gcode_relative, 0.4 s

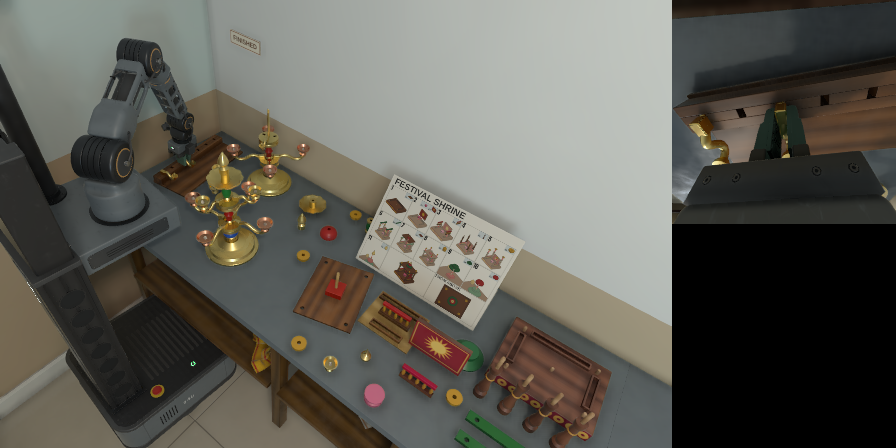R 422 270 809, -2 11 -99, 97 23 0, 11. Base. Camera -260 -1022 1879, 57 43 -70, 67 -73 9

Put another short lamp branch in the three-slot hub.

G91 G1 X0.0 Y0.1 Z27.0 A0.0 B0.0 C0.0 S8.1
